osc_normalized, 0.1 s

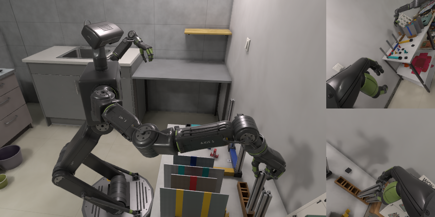R 581 -584 252, 0 3 -100, 98 -18 0, 17, tips 15 29 124, 24 61 125, 7 61 125, -10 40 58, -21 40 52. L 285 476 336, 22 -27 -94, -60 72 -35, 36, tips 15 -21 124, 24 -73 125, 6 -73 126, -10 -41 66, -22 -39 60. Base. Camera 182 -1022 793, 12 86 -50, 99 -14 0

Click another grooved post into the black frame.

[-0.021, 0.041, 0.016, 0.023, -0.007, 0.105, 0.95, 0.000, 0.000, 0.000, 0.000, 0.000, 0.000, 0.000, 0.000, 0.000, 0.000, 0.000, 0.000, 0.000, 0.000, 0.000, 0.000, 0.000, 0.000, 0.000, 0.000, 0.000, 0.24, 0.000, 0.000, 0.000, 0.000, 0.000, 0.000, 0.000, 0.000, 0.000, 0.000, 0.000, 0.000, 0.000, 0.000, 0.000, 0.000, 0.000, 0.000]
